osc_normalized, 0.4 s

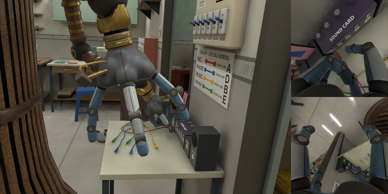R 398 -458 1048, 25 0 -97, 1 100 0, 195, tips 0 -110 179, 109 0 179, 0 109 179, -109 0 179. L 596 57 824, 57 1 -82, 0 -100 0, 50, tips 0 38 176, -26 0 110, 0 -31 178, 15 0 140. Base. Camera 356 -945 1248, 11 96 -26, 99 -10 4

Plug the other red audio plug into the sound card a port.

[-0.002, 0.000, 0.000, 0.000, 0.000, 0.000, -1.00, 0.000, 0.000, 0.000, 0.000, 0.000, 0.000, 0.000, 0.000, 0.000, 0.000, 0.000, 0.000, -0.057, 0.000, 0.001, 0.004, -0.164, -0.008, 0.49, 0.000, 0.000, 0.000, 0.000, 0.000, 0.000, 0.000, 0.000, 0.000, 0.000, 0.000, 0.000, 0.000, 0.000, 0.000]
